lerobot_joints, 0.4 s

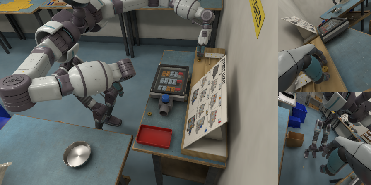R joints 147 64 -122 122 -47 82 80, 472 -254 967, 0 0 -100, -84 54 0, 34, tips 21 31 153, 33 85 155, 9 85 154. L joints 117 53 -98 69 128 -67 -77, 819 367 868, 0 0 -100, -13 99 0, 36, tips 21 -30 153, 33 -86 155, 9 -86 154. Torso joints 391. Base. Camera 989 -912 1769, -35 61 -71, 91 39 -12
{"right_j1.pos": 147.1, "right_j2.pos": 64.1, "right_j3.pos": -121.9, "right_j4.pos": 122.4, "right_j5.pos": -47.1, "right_j6.pos": 81.8, "right_j7.pos": 80.1, "right_grip.pos": 28, "right_thumb_x.pos": 21.1, "right_thumb_y.pos": 30.9, "right_thumb_z.pos": 153.1, "right_index_x.pos": 33.4, "right_index_y.pos": 85.0, "right_index_z.pos": 154.9, "right_middle_x.pos": 8.8, "right_middle_y.pos": 85.3, "right_middle_z.pos": 154.4, "left_j1.pos": 117.4, "left_j2.pos": 52.8, "left_j3.pos": -98.0, "left_j4.pos": 69.2, "left_j5.pos": 128.4, "left_j6.pos": -67.3, "left_j7.pos": -76.8, "left_grip.pos": 30, "left_thumb_x.pos": 21.4, "left_thumb_y.pos": -29.8, "left_thumb_z.pos": 153.0, "left_index_x.pos": 33.0, "left_index_y.pos": -86.2, "left_index_z.pos": 154.6, "left_middle_x.pos": 8.6, "left_middle_y.pos": -86.1, "left_middle_z.pos": 154.3, "t1.pos": 391.5, "forward.pos": 0.0, "left.pos": 0.0, "turn_left.pos": 0.0}

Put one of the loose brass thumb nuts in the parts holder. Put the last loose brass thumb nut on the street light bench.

{"right_j1.pos": 147.3, "right_j2.pos": 64.1, "right_j3.pos": -121.8, "right_j4.pos": 122.4, "right_j5.pos": -47.0, "right_j6.pos": 82.0, "right_j7.pos": 80.2, "right_grip.pos": 28, "right_thumb_x.pos": 21.2, "right_thumb_y.pos": 31.7, "right_thumb_z.pos": 153.2, "right_index_x.pos": 33.4, "right_index_y.pos": 84.7, "right_index_z.pos": 154.9, "right_middle_x.pos": 8.8, "right_middle_y.pos": 85.3, "right_middle_z.pos": 154.3, "left_j1.pos": 121.2, "left_j2.pos": 53.8, "left_j3.pos": -98.9, "left_j4.pos": 71.3, "left_j5.pos": 128.5, "left_j6.pos": -68.0, "left_j7.pos": -73.1, "left_grip.pos": 29, "left_thumb_x.pos": 21.7, "left_thumb_y.pos": -30.4, "left_thumb_z.pos": 153.1, "left_index_x.pos": 34.0, "left_index_y.pos": -85.4, "left_index_z.pos": 154.5, "left_middle_x.pos": 8.6, "left_middle_y.pos": -86.0, "left_middle_z.pos": 154.3, "t1.pos": 390.0, "forward.pos": 0.0, "left.pos": -0.1, "turn_left.pos": 0.0}
